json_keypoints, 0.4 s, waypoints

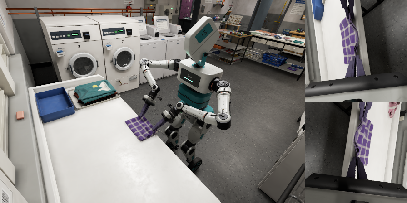R 531 -97 880, 69 25 -68, 70 1 72, 5. L 529 81 881, 70 -24 -68, -70 -1 -72, 4. Base. Camera 1084 754 1731, -50 -65 -57, -81 58 6
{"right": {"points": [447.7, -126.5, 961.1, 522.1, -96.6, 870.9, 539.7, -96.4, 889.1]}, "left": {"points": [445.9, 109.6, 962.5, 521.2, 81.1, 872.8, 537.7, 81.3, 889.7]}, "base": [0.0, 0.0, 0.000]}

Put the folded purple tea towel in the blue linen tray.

{"right": {"points": [469.8, -125.2, 1119.7, 545.0, -96.1, 1030.3, 559.1, -96.0, 1044.5]}, "left": {"points": [467.4, 110.5, 1120.1, 543.2, 82.2, 1030.9, 557.3, 82.3, 1045.1]}}
